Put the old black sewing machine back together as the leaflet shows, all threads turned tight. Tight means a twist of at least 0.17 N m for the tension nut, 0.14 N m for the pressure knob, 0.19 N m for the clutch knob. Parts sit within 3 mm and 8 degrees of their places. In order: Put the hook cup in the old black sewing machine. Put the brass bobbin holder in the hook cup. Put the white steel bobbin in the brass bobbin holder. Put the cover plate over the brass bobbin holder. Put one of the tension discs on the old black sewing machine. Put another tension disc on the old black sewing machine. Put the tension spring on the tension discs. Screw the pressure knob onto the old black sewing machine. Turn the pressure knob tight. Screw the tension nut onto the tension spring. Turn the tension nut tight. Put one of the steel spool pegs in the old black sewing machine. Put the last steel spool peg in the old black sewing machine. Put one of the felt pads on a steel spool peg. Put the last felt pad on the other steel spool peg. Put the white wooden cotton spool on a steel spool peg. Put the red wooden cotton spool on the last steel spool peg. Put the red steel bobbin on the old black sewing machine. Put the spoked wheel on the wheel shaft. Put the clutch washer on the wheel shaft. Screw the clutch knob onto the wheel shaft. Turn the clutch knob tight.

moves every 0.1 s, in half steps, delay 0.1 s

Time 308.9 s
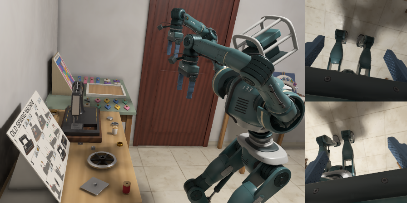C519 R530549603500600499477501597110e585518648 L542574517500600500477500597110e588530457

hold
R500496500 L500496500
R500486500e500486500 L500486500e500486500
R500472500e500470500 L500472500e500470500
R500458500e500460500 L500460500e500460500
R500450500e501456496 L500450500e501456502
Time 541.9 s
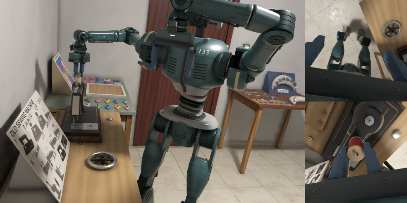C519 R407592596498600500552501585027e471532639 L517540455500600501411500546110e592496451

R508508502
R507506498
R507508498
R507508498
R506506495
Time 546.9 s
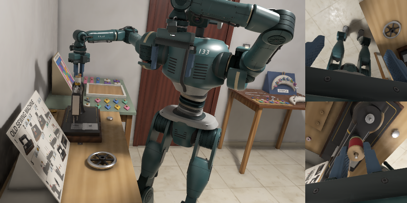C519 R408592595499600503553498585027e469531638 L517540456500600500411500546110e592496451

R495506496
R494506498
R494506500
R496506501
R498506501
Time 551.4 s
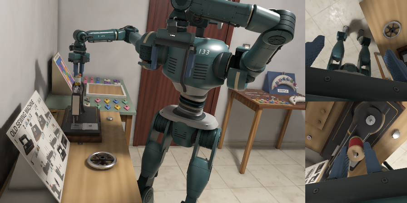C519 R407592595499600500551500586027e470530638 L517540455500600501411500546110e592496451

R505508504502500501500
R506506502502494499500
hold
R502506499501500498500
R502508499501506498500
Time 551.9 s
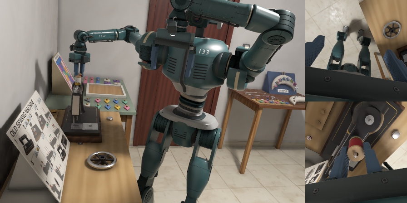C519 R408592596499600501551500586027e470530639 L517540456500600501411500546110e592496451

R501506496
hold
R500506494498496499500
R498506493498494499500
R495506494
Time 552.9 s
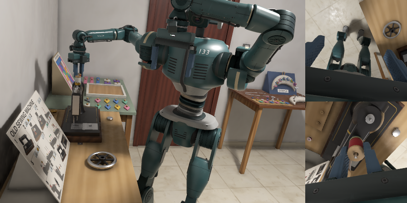C519 R407592595500600502554499584027e469529638 L517540456500600500411500546110e592496451

hold
R493506502499502502500
R495506503499508502500
R494506505
R494506505499498502500
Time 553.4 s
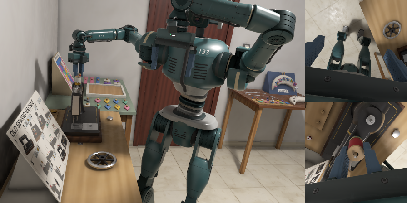C519 R407592595500600501553499585027e469529638 L517540456500600501411500546110e592496451

R496508507499494502500
R498506508
R498506508501502502500
R500506506502506501500
R502508507502506501500
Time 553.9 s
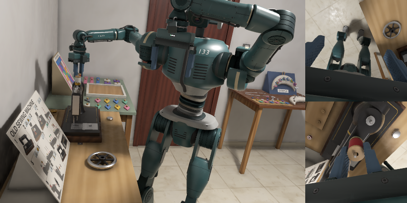C519 R407592596499600500552501586027e470529638 L517540455500600501411500546110e592496451

R503508505502500501500
R505506504502494499500
R505506504502494499500
R505508504501500498500
R506506502501506498500
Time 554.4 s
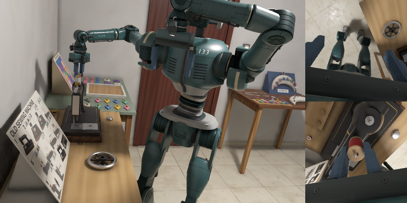C519 R407592596498600500551501586027e470529638 L517540456500600501411500546110e592496451

hold
hold
R504504501501500498510
R504498501501498498507
R500478500
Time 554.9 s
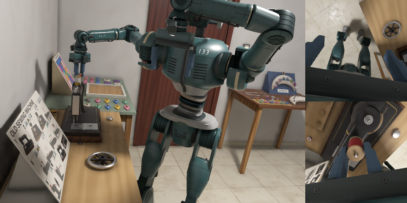C519 R408592596499600501553500585033e471529639 L517540456500600501411500546110e592496451

R499462498
R491456489500494500500
R480458475500486500500
R468476455501480498500
R458498439501478498500e436510470
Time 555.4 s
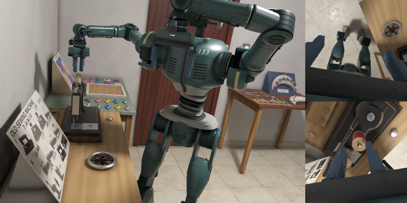C519 R406583593499600501548500588034e468527637 L517540456500600500411500546110e592496451

R453528434500476500500e431520465
R453554434500476500503
R457570435500476500500
R463578436500478500500
R466582440499478502500
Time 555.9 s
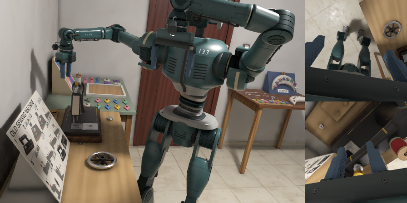C519 R395592576500600501528499596037e450530627 L517540456500600500411500546110e592496451

R469584443499478502503
R469584445500478500500
R471584445500480500500
R473586446499480502500
R473588446499478502500
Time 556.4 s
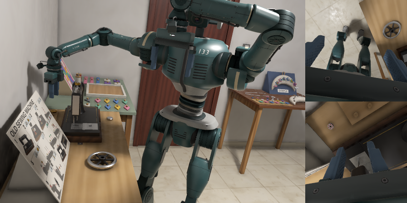C519 R386615560501600501507499600040e435536612 L517540456500600500411500546110e592496451

R476588447500478500500
R482588449500478500500
R489588453499478502500
R496584457499478502500
R500570465500482500500
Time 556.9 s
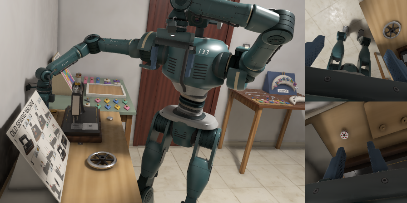C519 R381640546501600501487499599040e426545592 L517540456500600500411500546110e592496451

R502556473500486500500
R503538484e495514469
R500524492
R499512496
R501508496
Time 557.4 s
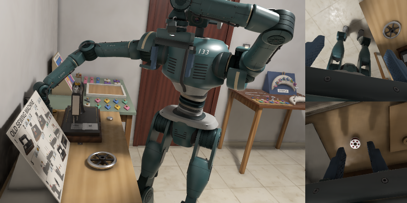C519 R382653540501600501476499597040e423552582 L517540456500600500411500546110e592496451

hold
R500502500
R499500502500498500500
R500500500
hold
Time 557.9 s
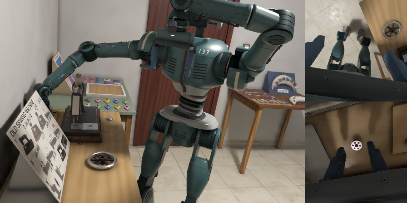C519 R382654539501600501476499597040e423552581 L517540456500600501411500546110e592496451

R500502500
R499514502
R499524502500502500500
R500526500
R498518499
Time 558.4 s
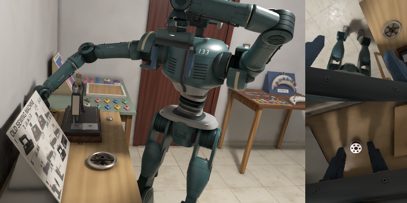C519 R382658539501600501476499597040e423554580 L517540456500600501411500546110e592496451

R500510500
hold
hold
R500500500500500500469
hold
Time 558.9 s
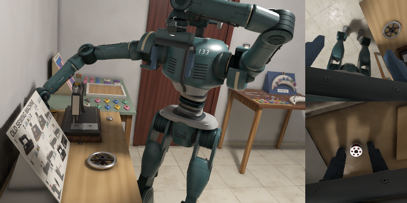C519 R382660540501600501476499597040e424555578 L517540456500600501411500546110e592496451

hold
hold
hold
hold
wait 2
R499480502
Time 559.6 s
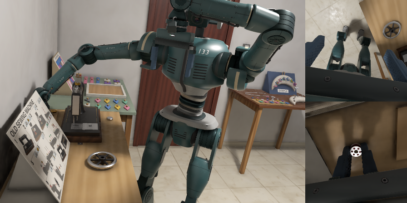C519 R382660540501600501476499597019e424555578 L517540456500600501411500546110e592496451

R500456506
R500430513502504501500
R502414520502506499500
R504404522501506498500
R509402519500508500500
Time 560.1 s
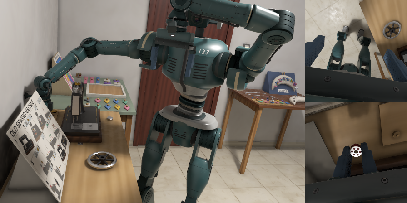C519 R382643543501600502479498598019e424548587 L517540456500600501411500546110e592496451

R517402513500508500500
R524400505501506498500
R529400500501506498500
R530402497501506498500
R533406495501506498500
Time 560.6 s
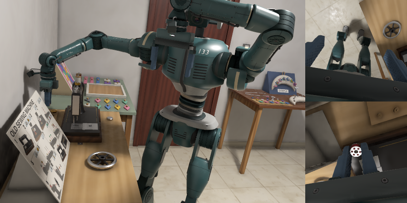C519 R387616545500600502486498599019e429540602 L517540456500600501411500546110e592496451

R533410493501506498500
R529422494500506500500
R525436495500506500500
R518458497
R513474498501502498500
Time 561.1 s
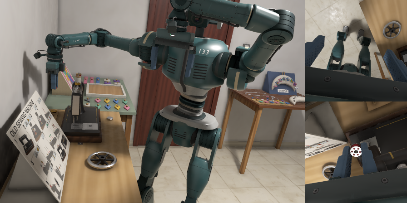C519 R394595543500600501491499600019e433537608 L517540456500600501411500546110e592496451

R507488498
hold
hold
hold
B498498498
B491492491
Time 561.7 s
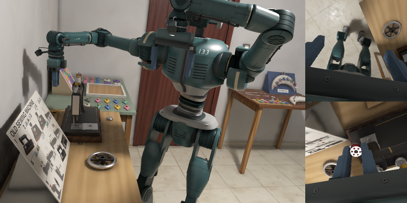C519 R396592543501600502492498600019e433537608 L517540456500600501411500547110e592496451

B481483481
B473476473
B468473470
B468474470
B473477474
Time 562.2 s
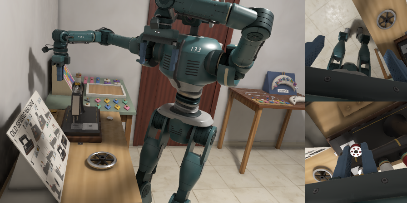C519 R392593573501600501500499600019e434537631 L505540476500600501416500554110e581496462

B482484482
B492492491
B497496495
B495491492
B489482485
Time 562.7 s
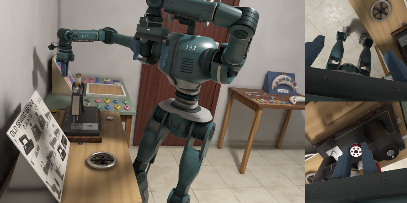C519 R391592590501600502505498600019e437537649 L499540487500600501419500558110e573495472

B484475478
B481471474
B480470473
B482471475
B485475479
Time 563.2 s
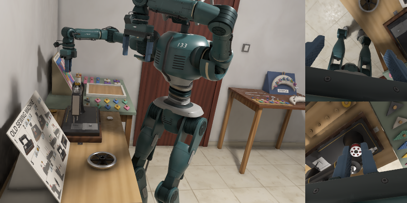C519 R386592620501600501514498599019e437537672 L485540508500600501424500565110e559496485

B489482485
B494491492
hold
hold
hold
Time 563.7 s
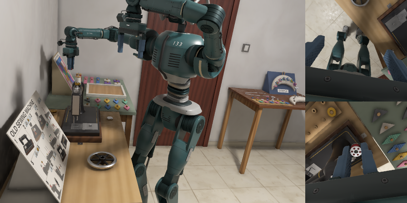C519 R385592634501600501518499598019e438537687 L480540518500600500427500568110e551496494

hold
hold
hold
hold
R510500488500508500500
R521502473500516500500
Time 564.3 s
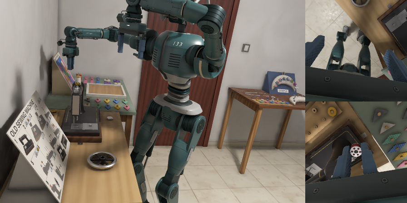C519 R385592633501600501518498598019e438537686 L480540517500600501426500568110e551496493

R537504448500522500500
R551504430500526500500
R557504423500528500500
R556504427498528499500
R546504439498524499500
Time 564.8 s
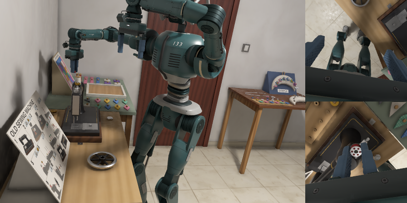C519 R396593619501600501538498593019e435538683 L480540517500600501426500568110e551496493

R535506454500520500500
R523506472500514500500
R515506484498508499500
R509506490
hold
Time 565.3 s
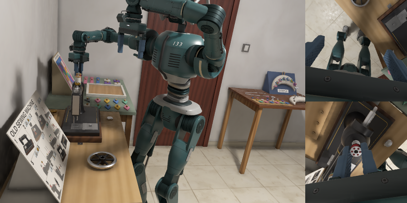C519 R405595608501600500552499585019e431539679 L480540517500600501427500568110e551496493

R501502498
hold
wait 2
R500502500
R500506500
R502510501
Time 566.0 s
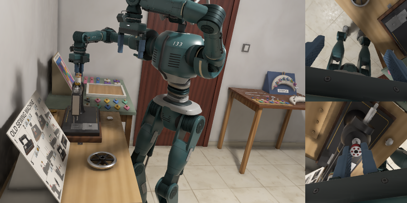C519 R405595607501600500552499585019e430539679 L480540517500600501427500568110e551496493

R500512500
R500512500
R500510500
R500510500
R500514500
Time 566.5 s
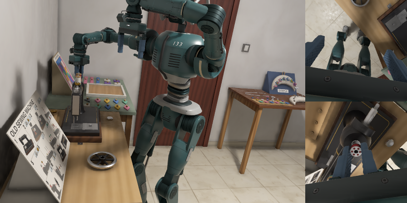C519 R405598607501600500552499585019e431539679 L480540517500600501427500568110e551496493

R500512500
R500510500
R500508500
hold
hold
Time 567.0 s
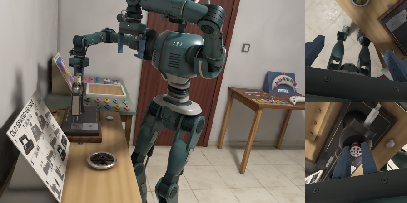C519 R405601607501600500552499585019e430540678 L480540517500600501426500568110e551496493

hold
R500500500500500500510
R500498500500500500507
R503482503500502500500
R509466505500506500500
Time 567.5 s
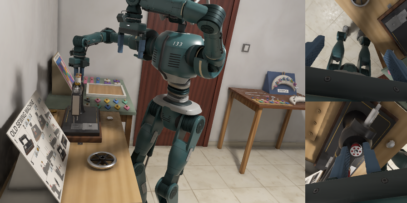C519 R406601607501600500552499585026e430540678 L480540517500600501426500568110e551496493

R528466511500514500500
R550476513500520500500
R566492495500524500500
R573506466500526500504
R569522437500526500500
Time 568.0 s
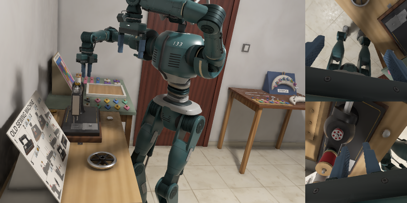C519 R417595608501600500566500575026e434538682 L480540518500600500427500568110e551496493

R558532419500526500509
R550536411500524500500e441528411
R545538407500522500504e445528398
R541538406500522500500
R541542408498520499505
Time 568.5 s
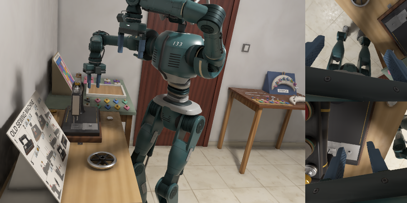C519 R432604585500600500581500559039e421544663 L480540517500600500426500568110e551496493

R539544407498520499500
R535546406500520500504
R532548407500520500500
R533548405498520499504
R532546407498520499500
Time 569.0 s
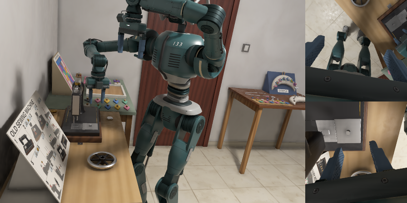C519 R443616560501600500591499542052e415555633 L480540517500600500426500568110e551496493

R532546407498520499500
R532546407499520502500
R531546405499520502500
R530546407498520499500
R530546407498520499500
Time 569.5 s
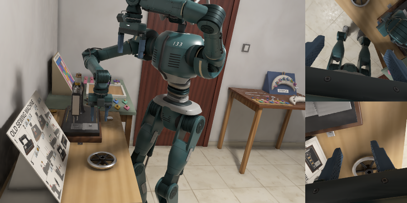C519 R452629534500600500597499525052e421565606 L480540517500600500426500568110e551496493

R531546405498522499500
R531548405499522502500
R530548409499522502500
R528546414498520499500
R523540432498516499500
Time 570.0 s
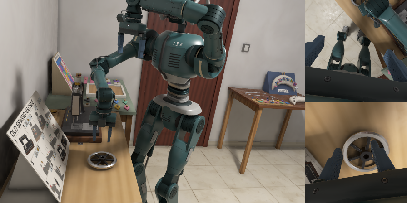C519 R461641509500600501600499505052e438571583 L480540517500600500426500568110e551496493

R516536446498512501500
R509526463498508501500
R504518478
R501512490500500500500
R500508494
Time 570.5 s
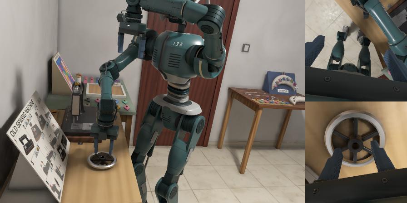C519 R465649499501600500600499497052e453573571 L480540517500600500427500568110e551496493

hold
R498502499
hold
hold
R498512501
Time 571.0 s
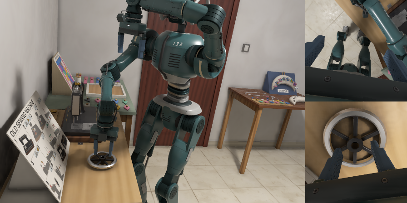C519 R465649498500600500600500497052e455573570 L480540517500600501427500568110e551496493

R498526501
R499526502
R500518500
R501510498
hold
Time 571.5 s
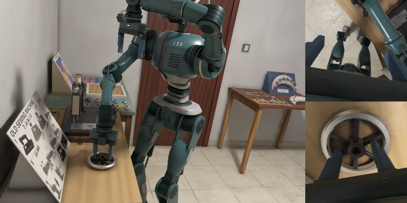C519 R465655498500600500600500497052e457575569 L480540517500600501426500568110e551496493

R500500500
R499500502500500500467
hold
R500500500
hold
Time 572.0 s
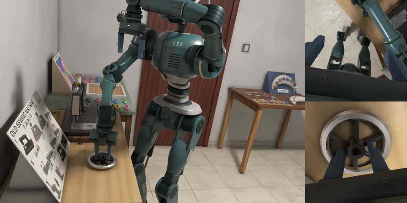C519 R465655498500600500600500497036e457575569 L480540517500600501426500568110e551496493

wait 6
R501500498
hold
hold
hold
R501480502499502498500
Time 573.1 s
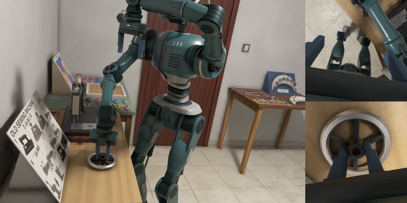C519 R465655498500600500600500497031e458575569 L480540517500600501427500568110e551496493

R501462511500506494500
R499448531498514485500
R501442552497520476500
R500440575496522472500
R502444590496522472500
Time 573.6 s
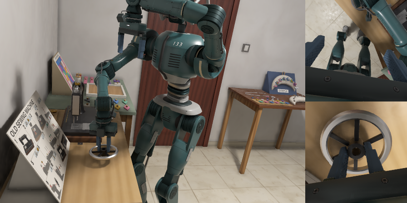C519 R465646504511599498599489488031e444575578 L480540517500600501426500568110e551496493

R502452597495522474500
R503456599493522475500
R505458600493520475500
R505462602493520475500
R503464601492520477500
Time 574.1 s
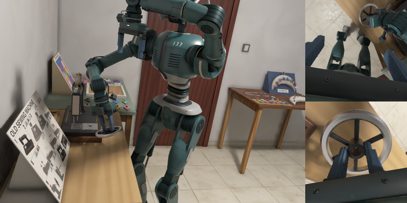C519 R465633530533594488589465470031e426577609 L480540517500600501427500568110e551496493

R502466603490520478500
R500468602490518478500
R498470602490518478500
R496472601489518480500
R494474603487518479500
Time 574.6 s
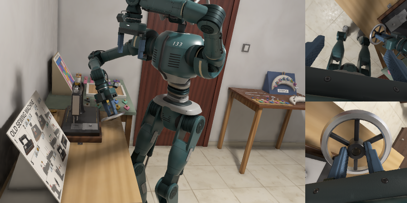C519 R465625557548583472572445459031e422571646 L480540517500600501427500568110e551496493

R492476602487518479500
R489478603487518479500
R488478601485518481500
R484480600484518483500
R477482597486518483500
